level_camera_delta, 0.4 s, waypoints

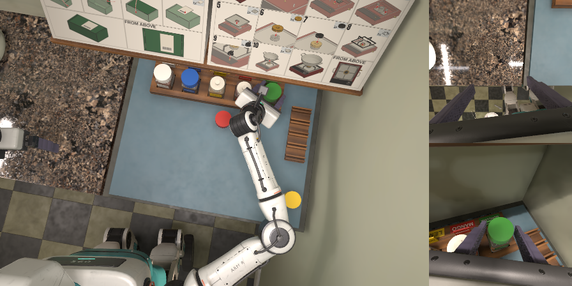R 197 1027 326, 44 69 57, 79 0 -61, 69. L -500 880 120, 0 100 0, 100 0 -2, 128. Base. Camera 1158, 1 99 15, 100 -1 0

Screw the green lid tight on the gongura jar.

R500501500500434500500 L500500500500500500500 B500500500
